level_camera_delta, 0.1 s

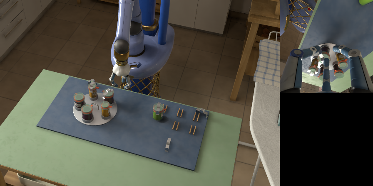R -55 1381 1412, -1 100 0, -27 0 -96, 39, tips 0 -28 146, 24 14 146, -24 14 146. Base. Camera 1537, 2 72 70, 100 -3 0

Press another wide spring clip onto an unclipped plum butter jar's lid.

R554505489500491499499t500501500i500500500m500500499 B500500500
